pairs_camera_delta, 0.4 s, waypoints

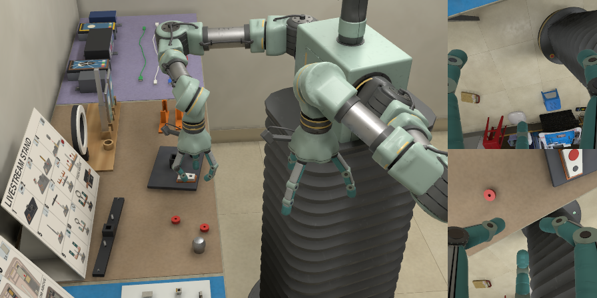R -77 66 1653, 1 81 59, 85 -32 43, 52, tips 0 -34 146, 29 17 147, -29 17 146. L 173 77 1207, 1 81 59, -35 -55 76, 142, tips 0 82 147, 71 -41 147, -71 -41 147. Base. Camera 1959, -1 -81 -59

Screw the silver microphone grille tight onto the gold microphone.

R: position x=+8 y=+69 z=-81 rotation rx=-0.3 ry=-22.6 rz=-16.2 grip=+1 thumb thumb_x=+0 thumb_y=+0 thumb_z=+0 index index_x=+0 index_y=+0 index_z=+0 middle middle_x=+0 middle_y=+0 middle_z=+0 | L: position x=+0 y=+0 z=+0 | base forward=+0 left=+0 turn_left=+0.0
